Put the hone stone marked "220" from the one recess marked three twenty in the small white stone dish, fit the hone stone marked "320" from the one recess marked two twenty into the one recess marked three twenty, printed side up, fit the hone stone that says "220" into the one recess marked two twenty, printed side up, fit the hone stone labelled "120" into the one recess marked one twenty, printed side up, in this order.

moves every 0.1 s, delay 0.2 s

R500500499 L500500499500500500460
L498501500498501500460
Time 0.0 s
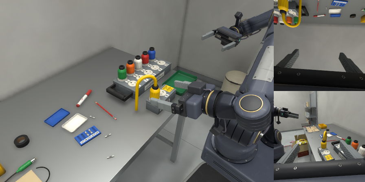C538 R588594457416512447446493584110e679537444 L523588360427526563434496425110e607539380

L494502502496503501460
L489505505493505502460
R500499499 L484508507489507503460
L480511508487508503462
L478512508486509503500
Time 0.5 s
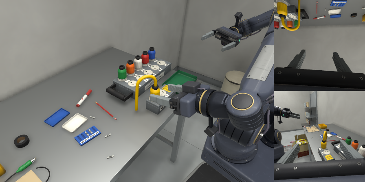C538 R588594457416512447446493584110e679537444 L519590362430531565430489430070e606538378

L478513508485509503500e486494487
L478514509485509503500e485495488
L477515509485509503500e484495486
L476516509485509504500e483494484
L476517509485509504500e482495484
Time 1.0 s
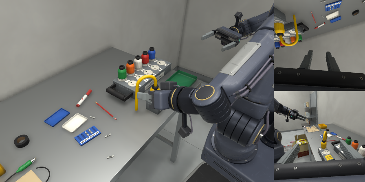C538 R588594457416512447446493584110e679537444 L507597367440545566420468449036e599534370

L477517509485509503500
L477518508485509503500
L477518508486509504500
L477518508485509504500
L477519507485509503500
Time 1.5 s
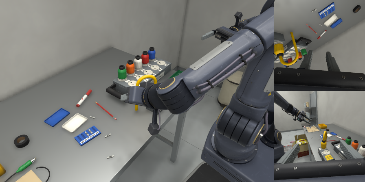C538 R588594457416512447446493584110e679537444 L494607372448560561416452475036e589532360

L478520507485508503500
L478521507485509503500
L479520507485509503500
L479520506485509503500
L481518505486508503500
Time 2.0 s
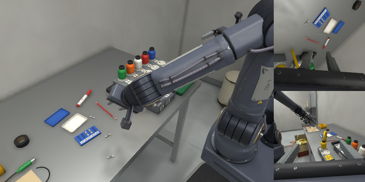C538 R588594457416512447446493584110e679537444 L481618376455573551417445505036e575532347

L483515504488507504500
L485514503489507504500
L484516504488508503500e469517481
L483519504486509503500
L483521505484509504500
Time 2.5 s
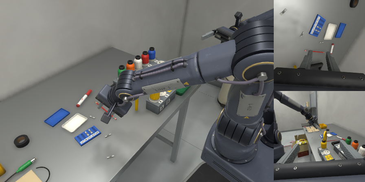C538 R588594456416512447446493584110e679537444 L471628379457581539423444530036e559540328

L484521503484509504500
L485519502485509504500
L486519501485509504500
L488518501485509503500
L490516500486508503500
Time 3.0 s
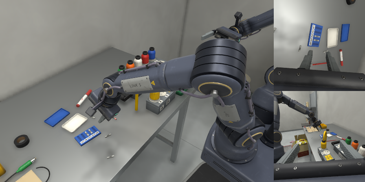C538 R588594456416512447446493584110e679537444 L462638382458587525432451555036e543548327

L493513499489506503500
L495508499492505502500
L498504500
hold
hold
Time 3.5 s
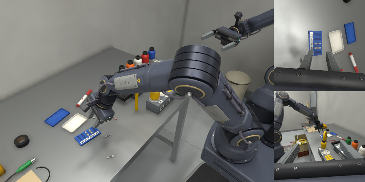C538 R588594456416512447446493584110e679537444 L457647382456589510443464574036e533553332

hold
hold
L501499499
L502499499
L503498499
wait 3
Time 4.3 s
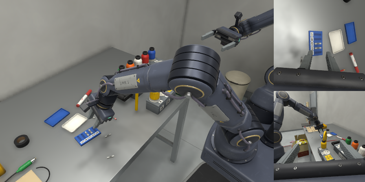C538 R588594456416512447446493584110e679537444 L457647382456589510443464574036e533553332

L498503500497499498500
L495507501494498495500e483513505
L492511502491497491500
L490515502489496489500
L489521504487495488500
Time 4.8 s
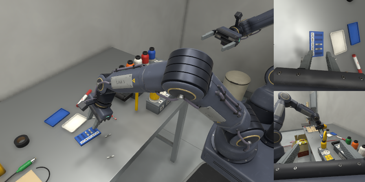C538 R588594456416512447446493584110e679537444 L456649382461592504440471575036e530555333

L490524503487495488500
L494524502491497491500
L498520500495499496500
L500513500
L500506499
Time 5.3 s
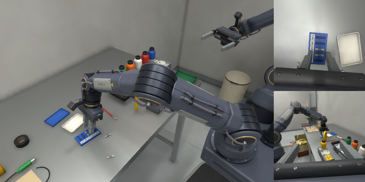C538 R587594457416512447446493584110e679537444 L450661384481597483432499573036e515570344

L501502500
L501501500
hold
hold
hold
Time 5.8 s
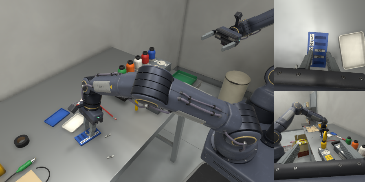C538 R588594456416512447446493584110e679537444 L450664384481597482432500573036e513573346

L501499500500500500497
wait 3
L501499499500500500497
hold
L501499500500500500497
hold
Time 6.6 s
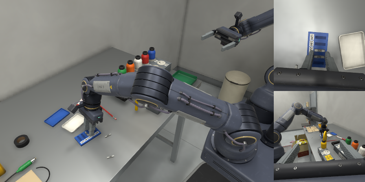C538 R588594456416512447446493584110e679537444 L450664383481597482432500573030e513573346

L501499500500500500497
hold
L501497499
L501493499
L499487501500501500500
L494482505500505500500
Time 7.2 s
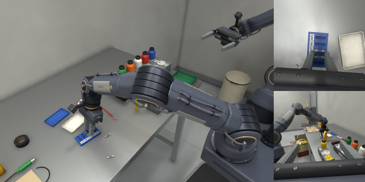C538 R588594456416512447446493584110e679537444 L450664383481597482432500573027e513573346

L488482509500510500500e498504501
L481486513500515500500e494511504
L477492516500518500500e491515508
L477496517500518500500e490517511
L477501517500518501500
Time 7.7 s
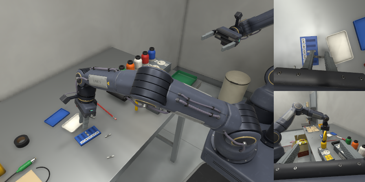C538 R588594456416512447446493584110e679537444 L445656387479597485443500582027e513574347

L477505516500518501500
L481509514500515501500
L488512509500510501500
L494511505500506500500
L498505501
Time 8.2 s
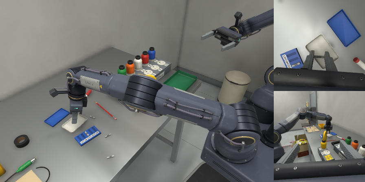C538 R588594456416512447446493584110e679537444 L432658396475597492472501596027e507584353

hold
L501498499501500501500
hold
hold
L501502500
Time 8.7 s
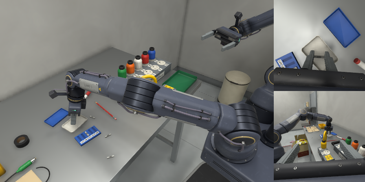C538 R588594456416512447446493584110e679537444 L430661397475597494477500597027e506587354

L501504500500501499500
L501505500
L501505500
L501505499
hold
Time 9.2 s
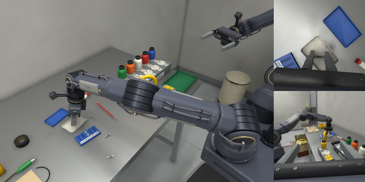C538 R588594456416512447446493584110e679537444 L430663397476597495478500598027e506588355

L501500500
hold
hold
hold
L501499499500500500508
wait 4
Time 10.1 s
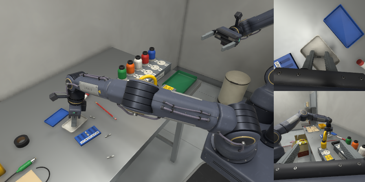C538 R588594456416512447446493584110e679537444 L430665397476597495478500598027e505589355

hold
L502497500
L502493500
L502488498500498500500
L504484496500496500500
L509483492500493500500
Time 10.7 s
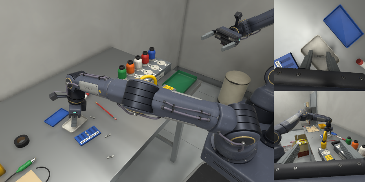C538 R588594456416512447446493584110e679537444 L430663397476597494478500598035e506588354

L514485487500489500500
L516489483500486501500e507484487
L518493482500484501500e507485487
L518497482500484500500
L518499482500484499500
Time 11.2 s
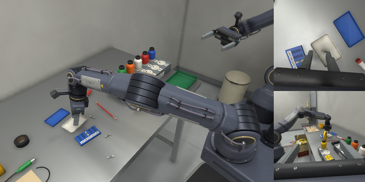C538 R588594456416512447446493584110e679537444 L435656392476597490462500593035e509580350

L518503483500485499500
L516506484500486500500
L513509487500488500500
L509511491500492500500
L506509496500496500500
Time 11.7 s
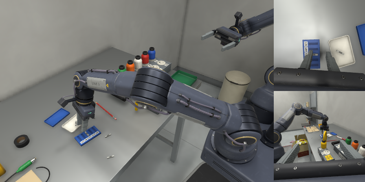C538 R588594456416512447446493584110e679537444 L444657383480597484437500578035e513573345

L503504498
hold
hold
hold
L501501500
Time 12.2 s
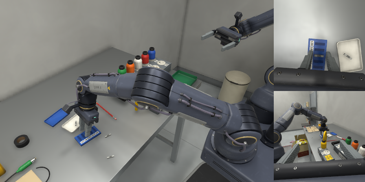C538 R588594456416512447446493584110e679537444 L447661380481597483431500573035e513573345

L501503500
L501505499
L501505499
L501503500
L501502500
hold
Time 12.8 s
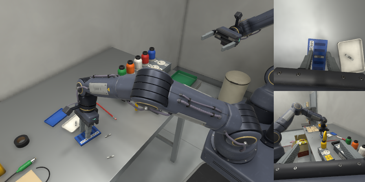C538 R588594456416512447446493584110e679537444 L447663380481597483431500573035e513574345

hold
hold
L501498500500500500497
hold
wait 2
L501499500500500500497
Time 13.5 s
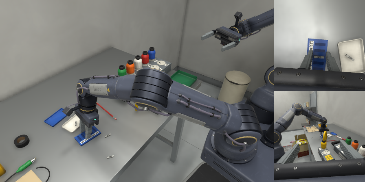C538 R588594456416512447446493584110e679537444 L447664380481597483431500573035e512574345

hold
L501499499500500500497
L501499499
L501499499500500501497
hold
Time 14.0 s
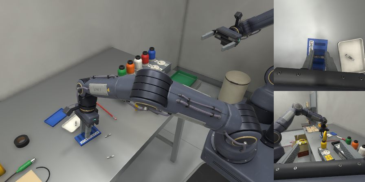C538 R588594456416512447446493584110e679537444 L447664380482597483432500573027e512574345

L501497500
L501494500
L504490502e501498498
L508489506
L509494507500500499500
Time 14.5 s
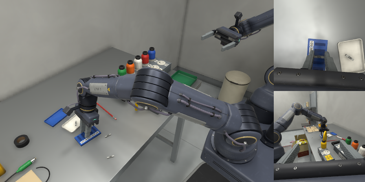C538 R588594456416512447446493584110e679537444 L447663380481597482431500573027e513574345

L508503506
L506506504
hold
L501500500
hold
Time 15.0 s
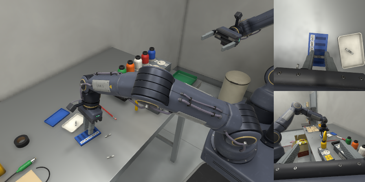C538 R588594456416512447446493584110e679537444 L450662383482597483432500573027e513573345

hold
L501501500
L501502500500501500500
L501502500
L501502500
L501502500
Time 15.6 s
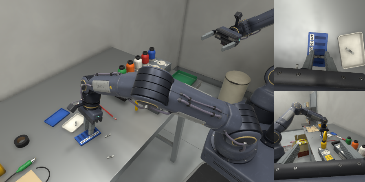C538 R588594456416512447446493584110e679537444 L450663384482597483432500573027e513573345

hold
L501500499
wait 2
L501499499500500500508
hold
L501499500
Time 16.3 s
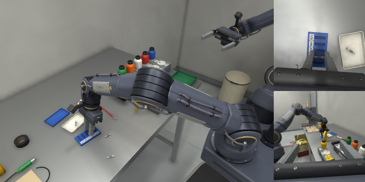C538 R588594456416512447446493584110e679537444 L450664384482597483432500574027e513574345

hold
L501497500
L501494500
L499488502500502500500
L494483505500505500500
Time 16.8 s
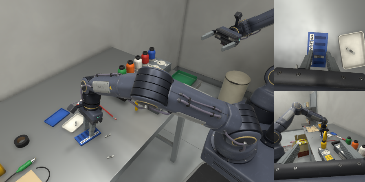C538 R588594456416512447446493584110e679537444 L450664384482597483432500574035e513573345

L487482509500509500500
L481485513500514501500
L478492516500518501500
L476496517500519500500
L476501516500518500500
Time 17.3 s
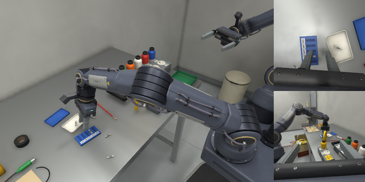C538 R588594456416512447446493584110e679537444 L443656388479597486446500584035e513574347

L478505516500518501500e489523510
L482509514500515501500
L487513509500510501500
L493511505500506501500
hold
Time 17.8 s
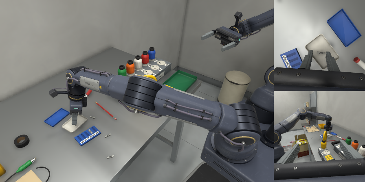C538 R588594456416512447446493584110e679537444 L431659396476597493474501597035e507585353

hold
hold
hold
L502501500
L502504500
L501505499
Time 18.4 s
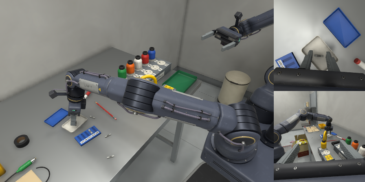C538 R588594456416512447446493584110e679537444 L430661397475597494478500597035e506588354

L501505499
L501503500
L501502500
hold
hold
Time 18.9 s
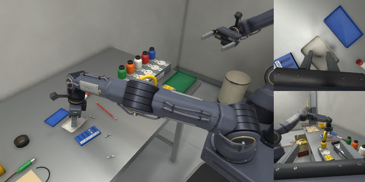C538 R588594456416512447446493584110e679537444 L430664397475597494478500597035e506588354

hold
L501499499500500500497
hold
hold
L502498500501500500497
hold
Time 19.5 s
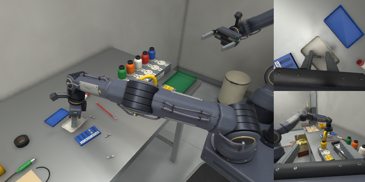C538 R588594456416512447446493584110e679537444 L430665397475597494478500597032e505589354

L501499500500500500497
hold
L501499500500500500497
L501497500
L501493500
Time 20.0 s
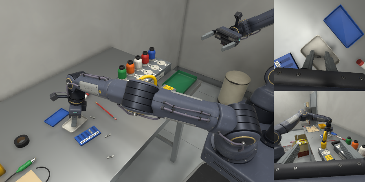C538 R588594456416512447446493584110e679537444 L430664397475597494478500597027e505589354

L503488497500498500500
L507483493500495500500
L512484488500490501500
L517487483500485500500
L520492480500482500500
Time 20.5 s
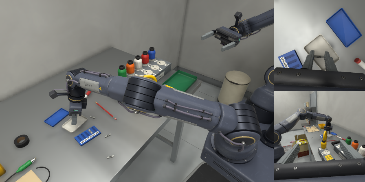C538 R588594456416512447446493584110e679537444 L431660396475597494474500597027e507585353

L521496479500481500500e508485487
L521501478500481500500e507488487
L520505480500482499500
L517509483500485499500
L512512489500490500500
